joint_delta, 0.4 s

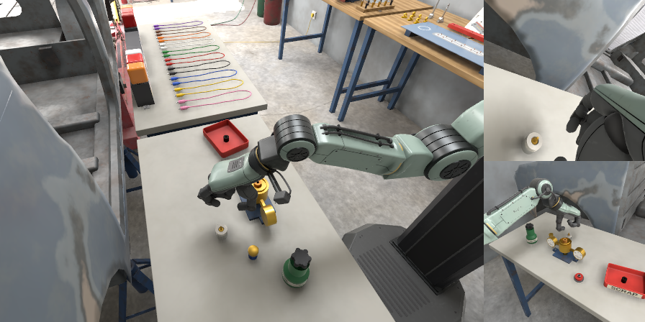R joints 18 33 76 -10 -72 14, 758 -230 88, 1 -1 -100, 85 -53 2, 24, tips 22 26 129, 22 87 131, 7 53 89, -13 49 80. Torso joints 706. Camera 879 115 642, -28 -63 -73, -91 41 0

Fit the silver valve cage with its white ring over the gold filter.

R495512421525586463501t500499500i500501499m500500500r500500500
